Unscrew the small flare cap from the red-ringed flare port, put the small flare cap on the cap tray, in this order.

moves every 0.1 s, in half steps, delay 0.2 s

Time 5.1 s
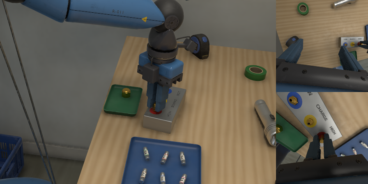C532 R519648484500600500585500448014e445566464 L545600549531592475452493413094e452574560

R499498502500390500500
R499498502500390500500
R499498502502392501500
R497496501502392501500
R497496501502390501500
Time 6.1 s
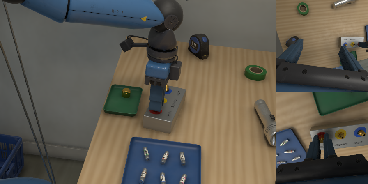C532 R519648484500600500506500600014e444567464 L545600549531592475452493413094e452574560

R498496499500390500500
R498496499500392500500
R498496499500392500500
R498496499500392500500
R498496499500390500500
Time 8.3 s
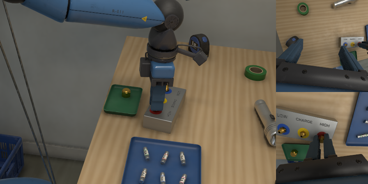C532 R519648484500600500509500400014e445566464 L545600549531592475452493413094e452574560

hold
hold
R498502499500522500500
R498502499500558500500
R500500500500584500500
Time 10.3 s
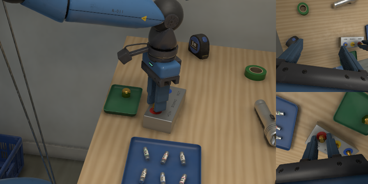C532 R519647484500600500476500597025e444567464 L545600549531592475452493413094e452574560

R500500500500608500500
R500500500500610500500
R500500500500610500500
R500498500500610500500
R500498500500608500500
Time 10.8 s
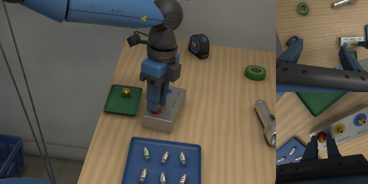C532 R519648484500600500572500570025e444567464 L545600549531592475452493413094e452574560

R500500500500608500500
R500500500500602500500
R500500500500592500500
R500500500500564500500
R500500500500528500500
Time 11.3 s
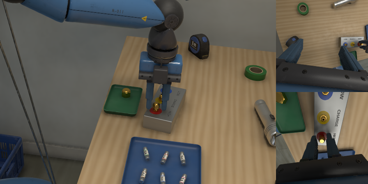C532 R519648484500600500597500477025e445566464 L545600549531592475452493413094e452574560

hold
hold
R500498500500498500475
hold
hold
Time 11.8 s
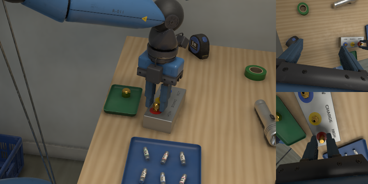C532 R519648484500600500591500458025e445566464 L545600549531592475452493413094e452574560

hold
hold
R500500500
R500500500500492500500
R500500500500460500500
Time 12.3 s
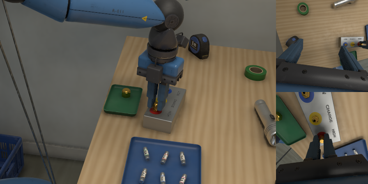C532 R519648484500600500591500458014e445566464 L545600549531592475452493413094e452574560

R500500500500428500500
R500498500500406500500
R500498500500396500500
R500498500500392500500
R500498500500390500500
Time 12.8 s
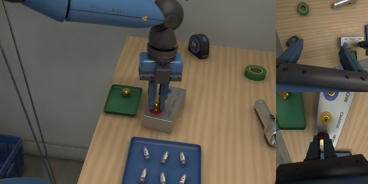C532 R519648484500600500597500525014e445566465 L545600549531592475452493413094e452574560

R500498500500390500500
R500498500502392501500
R500498500502392501500
R500498500500392500500
R500498500500390500500
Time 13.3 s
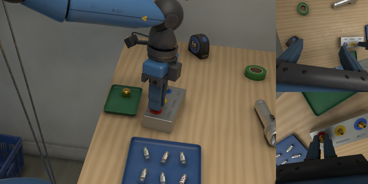C532 R519648484500600500527500596014e445566464 L545600549531592475452493413094e452574560

R500498500500390500500
R500498500500390500500
R500498500500392500500
R500498500500392500500
R500496500500390500500
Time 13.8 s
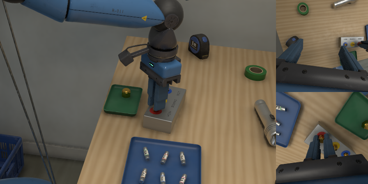C532 R519647484500600500430500572014e445566464 L545600549531592475452493413094e452574560

R500496500500390500500
R500496500500392500500
R500496500500392500500
R500496500500390500500
R500496500500390500500
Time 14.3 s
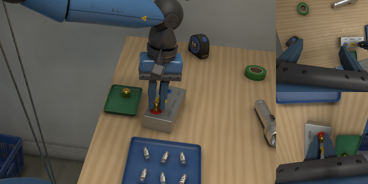C532 R519647484500600500403500476014e444567464 L545600549531592475452493413094e452574560

R500496500500392500500
R500496500500392500500
R500496500500394500500
R500496500500402500500
R500496500500418500500
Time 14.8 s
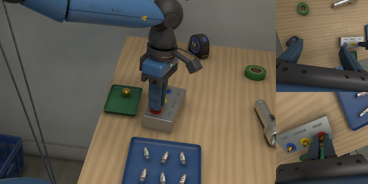C532 R519647484500600500471500404014e444567464 L545600549531592475452493413094e452574560

R500496500500454500500
hold
R500496500500498500500
hold
hold
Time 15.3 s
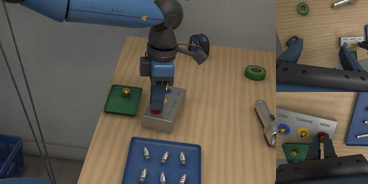C532 R519647484500600500510500400014e444567464 L545600549531592475452493413094e452574560

R500496500500500500511
hold
hold
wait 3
R498500499500508500500
R498500499500540500500
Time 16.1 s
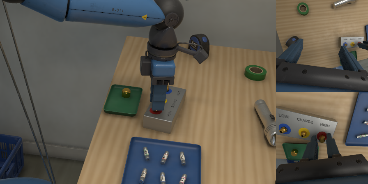C532 R519647484500600500510500400025e444567464 L545600549531592475452493413094e452574560

R498500499500572500500
R499500502500594500500
R499500502500604500500
R500500500500608500500
R500500500500608500500
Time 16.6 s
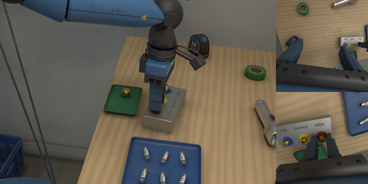C532 R519647484500600500453500412025e444567464 L545600549531592475452493413094e452574560

R500500500500608500500
R500500500500610500500
R498500499500610500500
R498498499500608500500
R500500500500608500500
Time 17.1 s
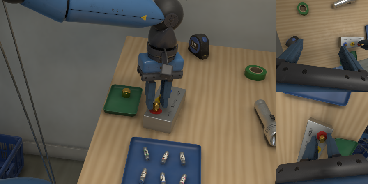C532 R519647484500600500400500496025e444567464 L545600549531592475452493413094e452574560

R500500500500610500500
R500500500500610500500
R500500500500608500500
R500500500500608500500
R500500500500610500500
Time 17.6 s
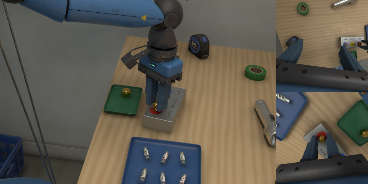C532 R519647484500600500446500584025e444567464 L545600549531592475452493413094e452574560

R498498499500610500500
R498498499500608500500
R500500500500608500500
R500500500500610500500
R500500500500610500500
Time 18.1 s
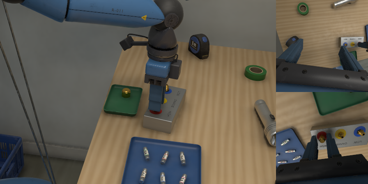C532 R519647484500600500546501589025e445567464 L545600549531592475452493413094e452574560

R500500500500608500500
R500500500500608500500
R500500500500606500500
R500500500501598498500
R500498500500580500500
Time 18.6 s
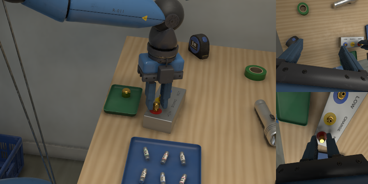C532 R519647484499600500600501505025e445566464 L545600549531592475452493413094e452574560

R497500501500546500500
hold
R500500500
hold
R500498500500500500475
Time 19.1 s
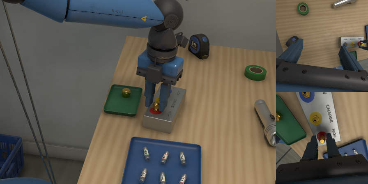C532 R519647484500600500591500458025e444567464 L545600549531592475452493413094e452574560

hold
hold
hold
hold
hold
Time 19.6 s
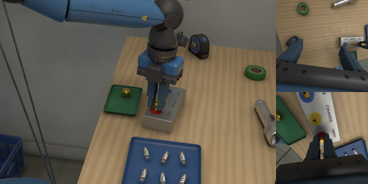C532 R519647484500600500591500458014e444567464 L545600549531592475452493413094e452574560

R500500500500492500500
R500500500500460500500
R500500500500428500500
R500500500500408500500
R500500500500396500500
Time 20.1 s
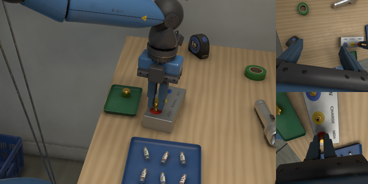C532 R519647484500600500599500486014e445567464 L545600549531592475452493413094e452574560

R500500500500390500500
R500500500500392500500
R500500500500392500500
R500498500500390500500
R500498500500390500500
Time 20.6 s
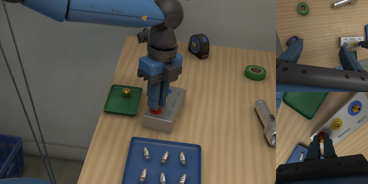C532 R519647484500600500564500577014e445566464 L545600549531592475452493413094e452574560

R500498500500392500500
R500498500500392500500
R500498500500392500500
R500498500500390500500
R500498500500390500500
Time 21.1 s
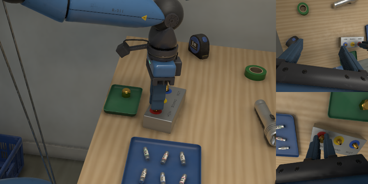C532 R519647484500600500465500594014e444567464 L545600549531592475452493413094e452574560

R500498500500390500500
R500498500500390500500
R500498500502392501500
R500498500502392501500
R500498500500390500500
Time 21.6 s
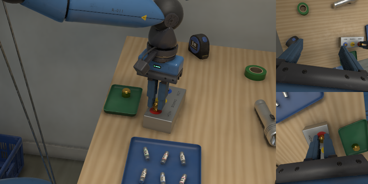C532 R519647484500600500401500517014e444567464 L545600549531592475452493413094e452574560

R500498500500392500500
R500496500500392500500
R500496500500390500500
R500496500500390500500
R500496500500394500500
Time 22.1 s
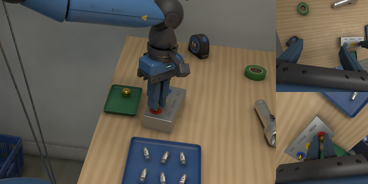C532 R519647484500600500436500423014e444567464 L545600549531592475452493413094e452574560

R500496500500404500500
R500496500500420500500
R500496500500454500500
hold
hold
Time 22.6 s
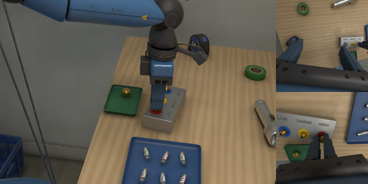C532 R519647484500600500509500400014e444567464 L545600549531592475452493413094e452574560

R500496500500500500511
hold
hold
hold
hold
R497500501500522500500
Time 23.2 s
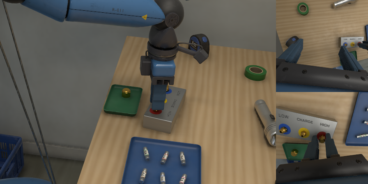C532 R519646484500600500509500400025e444567464 L545600549531592475452493413094e452574560

R498502499500558500500
R498502499500586500500
R498500499500600500500
R498500499500606500500
R500500500500608500500
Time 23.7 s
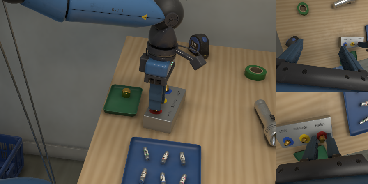C532 R519647484500600500453500412025e444567464 L545600549531592475452493413094e452574560

R500500500500610500500
R500498500500610500500
R499500502500608500500
R499500502500608500500
R500500500500610500500
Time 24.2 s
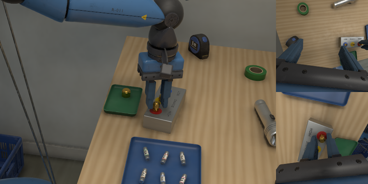C532 R519647484500600500400500496025e444567464 L545600549531592475452493413094e452574560

R500500500500610500500
R500500500500608500500
R500500500500608500500
R498500499500610500500
R498498499500610500500
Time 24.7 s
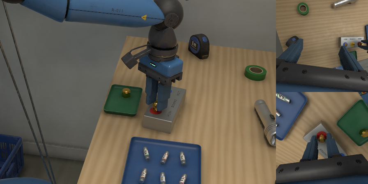C532 R519647484500600500447500585025e444567464 L545600549531592475452493413094e452574560

R500500500500608500500
R500500500500608500500
R500500500500610500500
R500500500500608500500
R500500500500608500500
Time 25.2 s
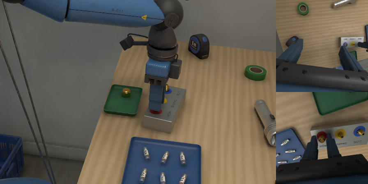C532 R519647484500600500546500589025e444567464 L545600549531592475452493413094e452574560

R500500500500610500500
R500498500500610500500
R500498500500608500500
R498500499500602500500
R498500499500592500500
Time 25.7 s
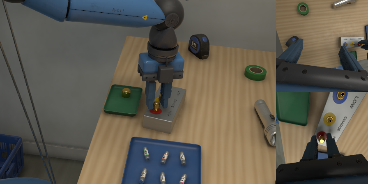C532 R519647484500600500600500505025e445566464 L545600549531592475452493413094e452574560

R500500500500564500500
R500500500500528500500
hold
hold
R500500500500498500475
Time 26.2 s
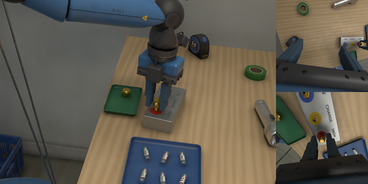C532 R519647484499600500591501458025e445566464 L545600549531592475452493413094e452574560

hold
hold
hold
R500498500
hold
R500498500500492500500
